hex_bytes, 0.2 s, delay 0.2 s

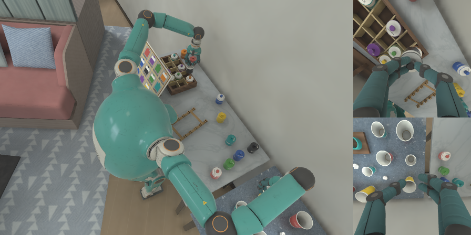R 450 861 180, -1 100 -1, -47 0 88, 25, tips 0 -21 145, 12 20 147, -12 20 147. L 189 992 1041, -2 100 1, 96 2 -27, 7, tips 0 12 145, 12 -11 146, -12 -14 146. Base. Camera 1970, 8 85 52, 100 -9 0

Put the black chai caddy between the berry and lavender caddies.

800800800800800800CE18008008008008008008008008007D16688237FE821BB6FFF800800800800800800800800800800800800
